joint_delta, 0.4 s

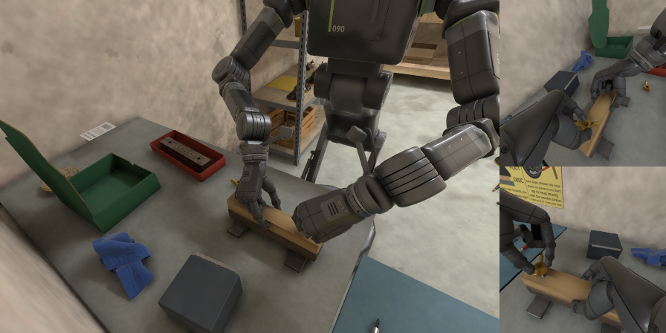R joints 50 20 -68 79 34 -45 70, 560 20 872, 0 49 -87, 100 0 0, 23, tips 16 20 125, 16 71 126, 6 45 63, -10 43 56, -22 42 51. L joints 48 23 -37 67 73 -68 -12, 560 107 917, -25 -33 -91, -80 61 0, 7, tips 16 -30 124, 16 -59 126, 7 -45 63, -10 -43 56, -22 -42 51. Torso joints 371. Base. Camera 876 224 1354, -59 -48 -65, -57 82 -8

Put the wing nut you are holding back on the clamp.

R498499499496500501500485t502522495i502478494m500500500r500499500l501500501 L492495500485499512484493t501487496i502513495m500501500r500500500l501500500 B500500500
